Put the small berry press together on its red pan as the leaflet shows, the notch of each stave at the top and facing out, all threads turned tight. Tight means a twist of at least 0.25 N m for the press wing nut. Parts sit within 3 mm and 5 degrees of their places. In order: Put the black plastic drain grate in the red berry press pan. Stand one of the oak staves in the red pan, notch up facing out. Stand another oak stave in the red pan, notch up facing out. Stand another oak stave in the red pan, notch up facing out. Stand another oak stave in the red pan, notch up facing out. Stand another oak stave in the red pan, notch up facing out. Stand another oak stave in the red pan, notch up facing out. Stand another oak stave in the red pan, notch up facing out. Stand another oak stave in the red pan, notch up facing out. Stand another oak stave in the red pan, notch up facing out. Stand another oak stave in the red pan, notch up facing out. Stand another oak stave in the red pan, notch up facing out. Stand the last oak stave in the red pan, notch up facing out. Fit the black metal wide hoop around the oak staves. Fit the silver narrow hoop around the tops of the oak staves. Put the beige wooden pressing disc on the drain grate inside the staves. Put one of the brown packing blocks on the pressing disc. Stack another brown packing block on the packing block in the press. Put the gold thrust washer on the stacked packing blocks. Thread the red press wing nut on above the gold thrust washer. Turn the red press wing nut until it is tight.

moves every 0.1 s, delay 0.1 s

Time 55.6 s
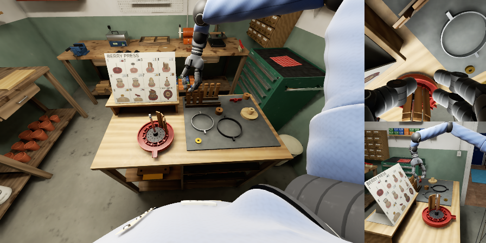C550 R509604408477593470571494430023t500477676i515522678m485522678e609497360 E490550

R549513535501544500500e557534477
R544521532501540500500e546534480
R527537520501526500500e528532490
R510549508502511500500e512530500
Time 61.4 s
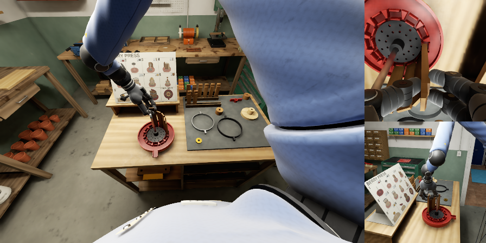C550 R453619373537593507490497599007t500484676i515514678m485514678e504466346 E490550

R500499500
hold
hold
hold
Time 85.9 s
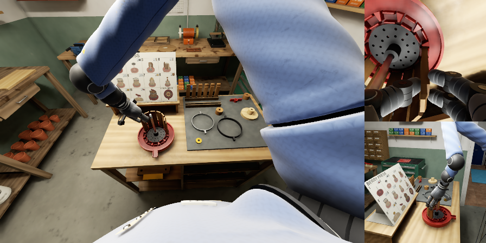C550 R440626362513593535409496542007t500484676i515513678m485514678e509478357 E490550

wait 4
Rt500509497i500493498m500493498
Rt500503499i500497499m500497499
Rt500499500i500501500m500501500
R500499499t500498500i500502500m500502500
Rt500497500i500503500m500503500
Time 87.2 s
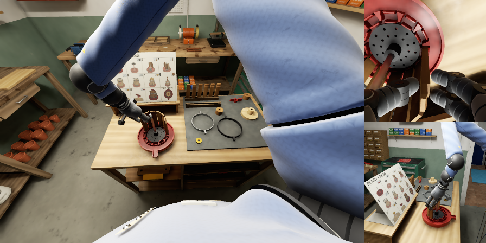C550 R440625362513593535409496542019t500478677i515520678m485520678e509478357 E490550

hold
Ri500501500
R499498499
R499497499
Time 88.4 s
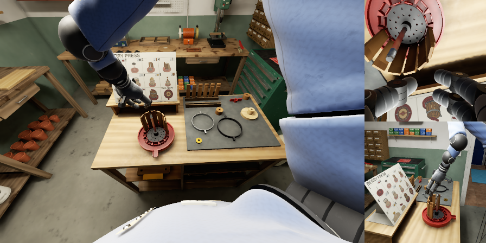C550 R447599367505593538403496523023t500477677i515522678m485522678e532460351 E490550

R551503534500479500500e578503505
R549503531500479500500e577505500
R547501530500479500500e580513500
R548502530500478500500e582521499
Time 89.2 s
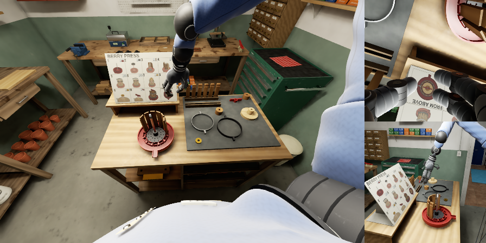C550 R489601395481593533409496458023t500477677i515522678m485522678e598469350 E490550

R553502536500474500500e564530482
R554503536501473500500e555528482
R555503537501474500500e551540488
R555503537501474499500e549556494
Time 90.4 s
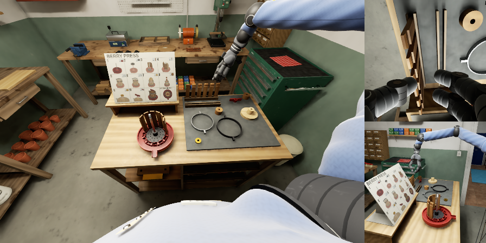C550 R561609444462592497497496400023t500477677i515522678m485522678e639510346 E490550

R510549508
R501545500501499498500
R498531498
R497514498501500499500
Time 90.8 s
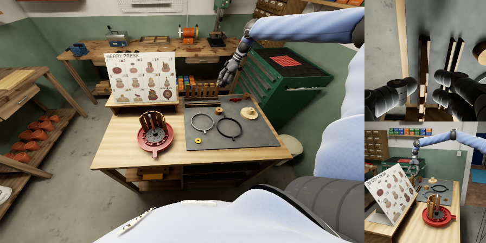C550 R567626448462592494505496400023t500477677i515522678m485522678e637517349 E490550

R497504499
hold
hold
R499498498
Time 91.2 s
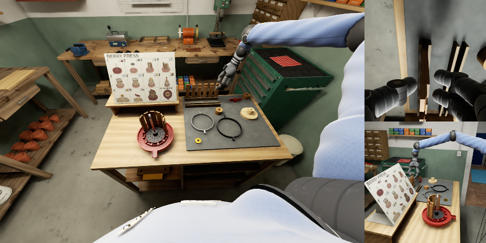C550 R566630448463593495505497400023t500477677i515522678m485522678e637519350 E490550

hold
Rt500505500i500494500m500495500
R498498498
Rt500505500i500494500m500495500
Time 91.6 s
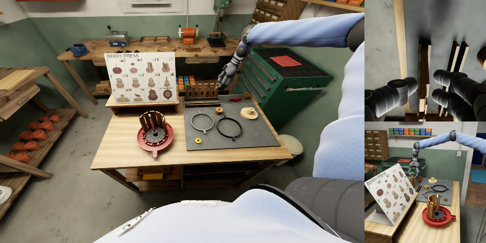C550 R566630448463593495505497400016t500480677i515518678m485519678e637519350 E490550

R498498499t500505500i500494500m500495500
Rt500505500i500494500m500495500
Rt500501500i500494500m500495500
Rt500503499i500497499m500498499
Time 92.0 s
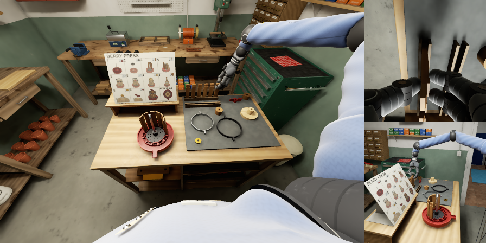C550 R566630448463593495505497400009t500483677i515514679m485515679e637519350 E490550

Rt500508497i500495497m500495498
R499491498t500513495i500493496m500493497
R499477498t500513494i500492496m500492496
R499458499500501500500i500490496m500491496e497482497
R499442499500503500500t500512495e498475494
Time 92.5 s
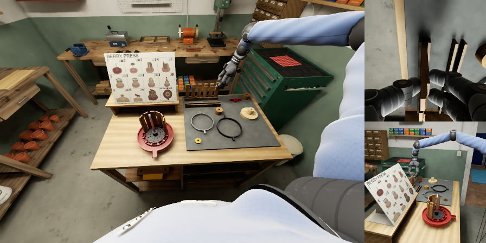C550 R566626447463593495505497400007t500485677i515514678m485515678e637517349 E490550

R499433498500506500500e499473492
R499431498500508500500e500475491
R497432497499510500500e499476491
R493432495499512500500e499477491
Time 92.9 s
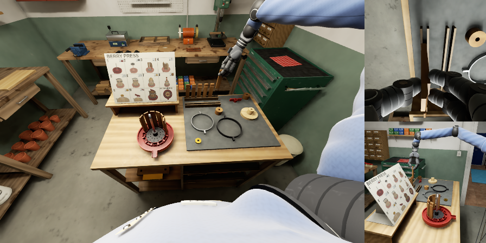C550 R566597448462593500495497400007t500485676i515514678m485515678e639503343 E490550

R483438487499514500500e503481489
R468450476500516500500e507488488
R455467467500516500500e508495490
R447485463499515500500e505501496
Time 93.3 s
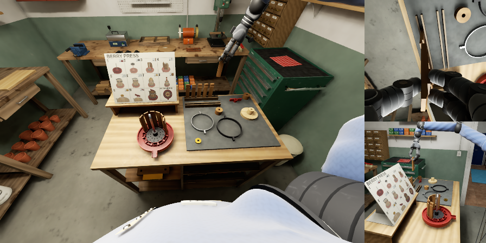C550 R559575443463593507476497403007t500485676i515514678m485515678e642497338 E490550

R443496462499515500500e502503500
R442502461499514501500e499504503
R443503460500514501500e494502506
R443503460500514501500e489500510
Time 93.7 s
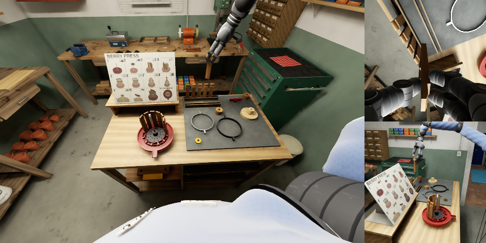C550 R536572428466593514455497411007t500485676i515514678m485515678e642497337 E490550

R442503459500514501500e482495513
R442504459499515501500e476491516
R442503460499515501500e470489519
R442503460499515501500e463487521
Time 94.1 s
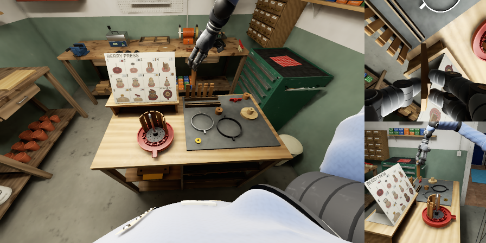C550 R512574411470593522436497423007t500485676i515514678m485515678e634493343 E490550

R443503460500514501500e457485521
R443504460500514500500e451482521
R444503461500514500500e444482521
R443503460499514501500e437481519
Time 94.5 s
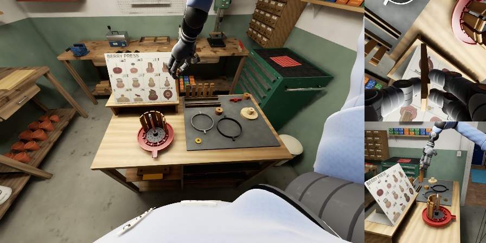C550 R488576395475592529421497439007t500485676i515514678m485515678e615485352 E490550

R443503460499514501500e433481516
R443503460500514500500e427481513
R444503461500513500500e424483509
R445503462499512500500e425486505
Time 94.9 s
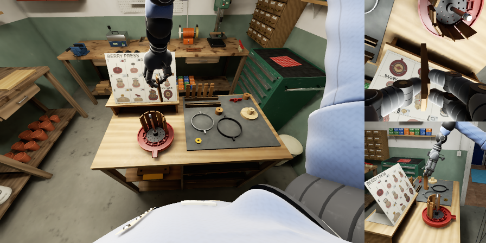C550 R461578377482592534409497460007t500485676i515514678m485515678e576473359 E490550

R445503462499512501500e425488501
R444503461500511500500
R447507462500511500500
R453515465500511500500e428489485
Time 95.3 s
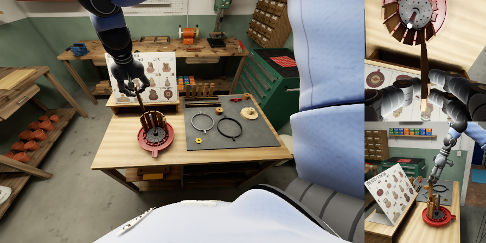C550 R441579363488593536403497474007t500485676i515514678m485515678e550468359 E490550

R467527471500510500500e439482477
R493542483500507501500e462489483
R516555495500504501500e486511504
R527559502e498529520
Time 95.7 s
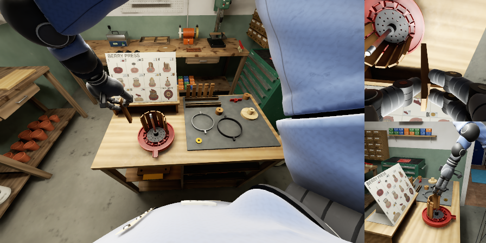C550 R429592352494592538401498489007t500485676i515514678m485515678e525463352 E490550

R526556503e501535524
R518544501
R509528498500500500500
R502512497
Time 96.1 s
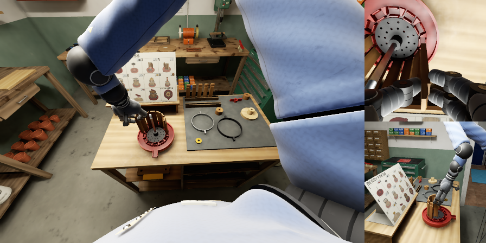C550 R438617353493593537401496490007t500485676i515514678m485515678e522476360 E490550

hold
R500499498
hold
R500500500
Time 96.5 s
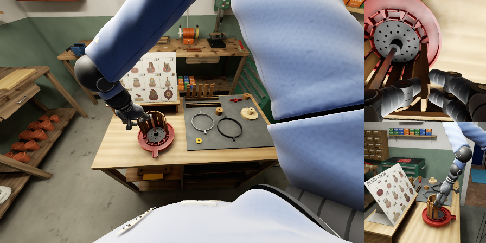C550 R439618353493592538401497490007t500485676i515514678m485515678e522477361 E490550

R499500500500501501500
R499501500500501502500
R499503499
R500505499
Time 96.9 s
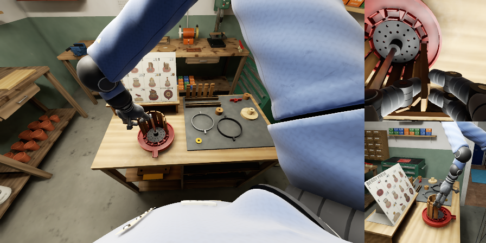C550 R439619353492592537401495491007t500485676i515514678m485515678e523478362 E490550

R499505499
R499505499
R499504499
R500504499
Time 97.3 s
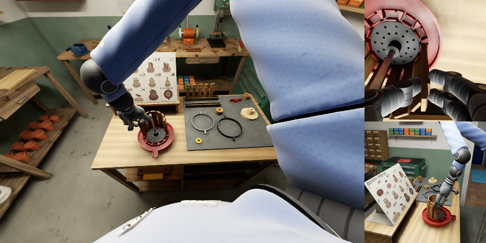C550 R439622353492592537401495491007t500485676i515514678m485515678e523480362 E490550

R500505499
R500505499
R499505499
R499505498e498504501
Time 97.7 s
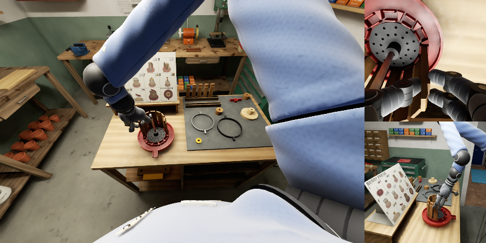C550 R439624353492592537401495491007t500485676i515514678m485515678e522482363 E490550

R500505498e499504501
R500503498e501504502
R499499499
hold
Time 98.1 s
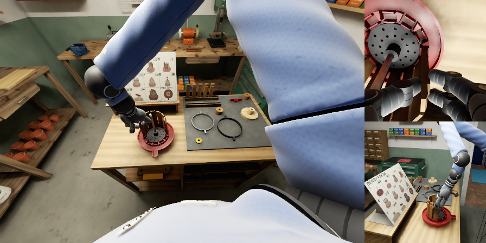C550 R439625353492592538401495491007t500485676i515514678m485514678e521482363 E490550

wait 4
Rt500507498i500494498m500494499
Rt500501500i500499500m500499500
R500499499t500499500i500501500m500501500
R500499499t500498500i500503500m500503500
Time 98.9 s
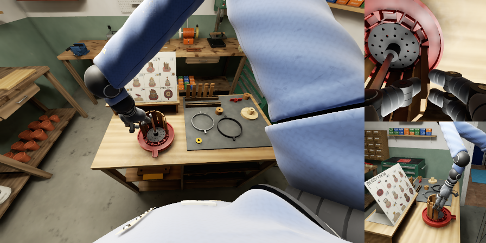C550 R439625353492592537401495491008t500484677i515514679m485515678e522482363 E490550

R499499499t500497499i500504499m500504499
Rt500494500i500507500m500506500
Ri500506500
hold
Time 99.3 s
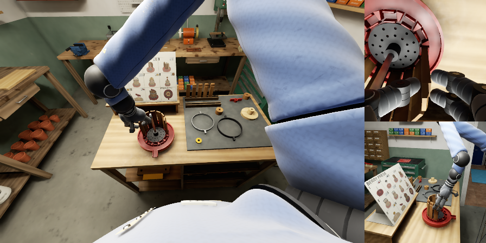C550 R439625353492592537401495491016t500480676i515518678m485519678e522482363 E490550

Ri500501500
hold
hold
hold
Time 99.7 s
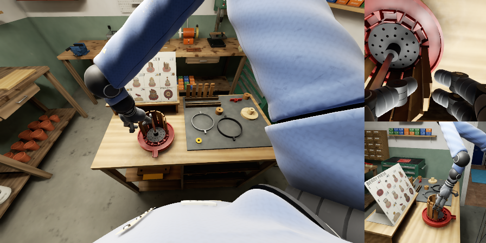C550 R439625353492592537401495491023t500477677i515522678m485522678e522482363 E490550

R499494499
R499481499
R500466499500499500500
R501450499500496500500e527469488
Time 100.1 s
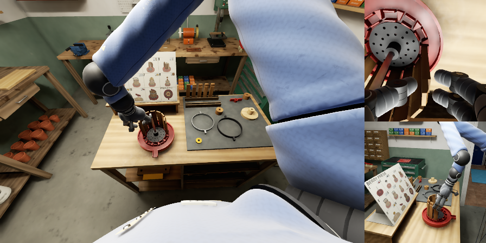C550 R439622353492592537401495491023t500477677i515522678m485522678e523480362 E490550

R506444504500492500500e542467488
R519451515500487500500e562477494
R534468527499484500500e577487498
R544487536499484500500e582498501
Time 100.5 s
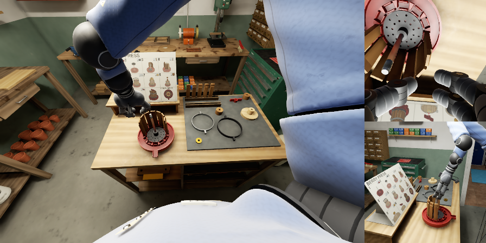C550 R443601357488592536402495480023t500477677i515522678m485522678e541467358 E490550

R547499538500484500500e582513504
R546503537500484500500e581522504
R546503536500484500500e580525500
R546503536501483500500e579527496
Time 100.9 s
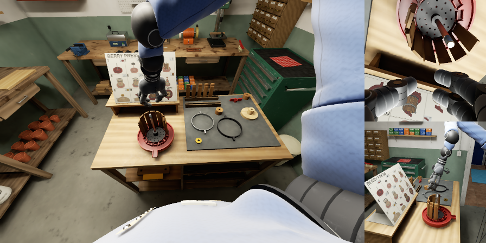C550 R462599372479593531410495457023t500477677i515522678m485522678e574470358 E490550

R548504537501482500500e576529491
R549504539501481499500e572529487
R549503540500480499500e566529485
R550503541500480500500e558527483
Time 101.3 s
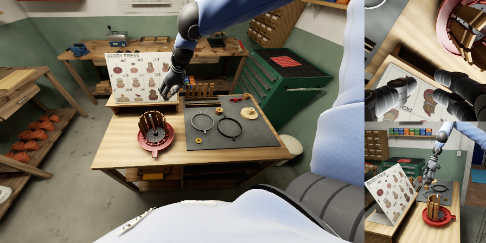C550 R482601388472593525425495434023t500477677i515522678m485522678e606481354 E490550

R550503541501480500500e549523483
R550504540501480500500e540521484
R550504541501481499500e534524488
R550503541501481499500e529532494
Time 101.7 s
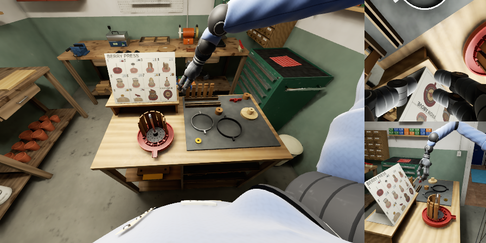C550 R507603408465593514451495413023t500477677i515522678m485522678e630493346 E490550

R550503541501481500500e523530497
R550504541501482500500
R549504541501483499500e505517503
R549503540501484499500e499515507
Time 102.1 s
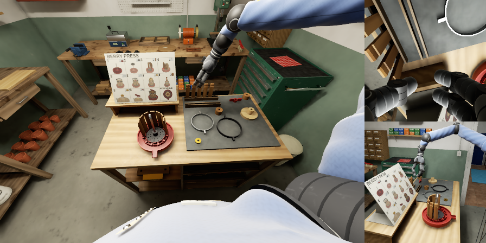C550 R528606426462592504477495403023t500477677i515522678m485522678e637502345 E490550

R549505540501485499500e494513510
R547509539501486499500e489513514
R542519534501487499500e483513518
R527535522501491499500e486518517
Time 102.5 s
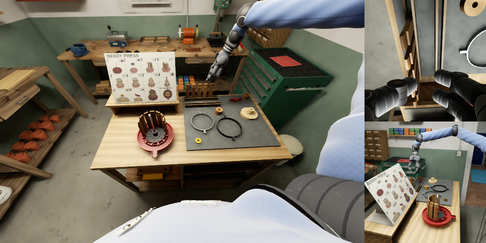C550 R547608441462592497496495400023t500477677i515522678m485522678e635506348 E490550

R510548509501496498500e490523515
R501546500
R499533498501500499500
R498516498
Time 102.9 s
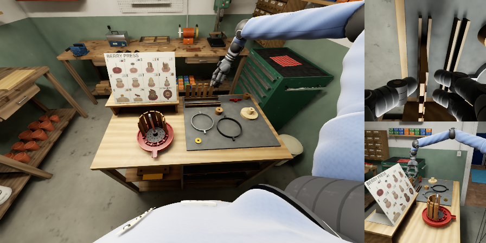C550 R555628447463593494505495400023t500477677i515522678m485522678e631515353 E490550

hold
hold
R499498498
hold
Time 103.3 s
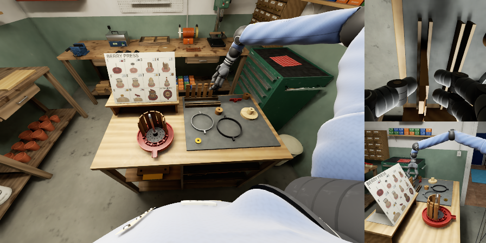C550 R555631447463593494505496400023t500477677i515522678m485522678e631516354 E490550

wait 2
R499497498
hold
R499498498
hold
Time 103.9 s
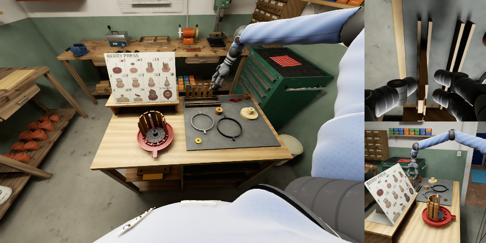C550 R555630447463593494505496400023t500477677i515522678m485522678e632516353 E490550

hold
R498497500t500506500i500494500m500495500
R498496501e497507504
Rt500506500i500494500m500495500
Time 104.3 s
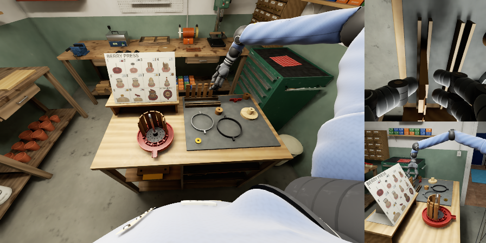C550 R555630447463593494505496400018t500480677i515519678m485520678e632516354 E490550

Rt500506500i500494500m500495500
Rt500505500i500494500m500495500
Rt500501500i500499500m500499500
Rt500505497i500496498m500496498
R499496499t500510495i500493496m500493496
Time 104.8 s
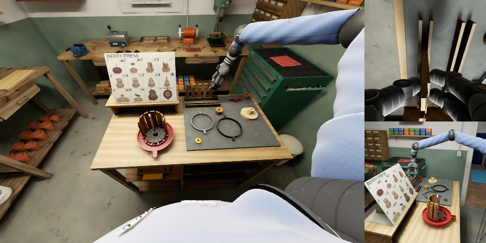C550 R555630447463593494505496400009t500484678i515515679m485516679e632517354 E490550

R499484499t500513494i500490496m500491496e501503500
R499468498t500512495i500491496e501495498
R499451498500502500500e500483495
R498438498500503500500e498475494
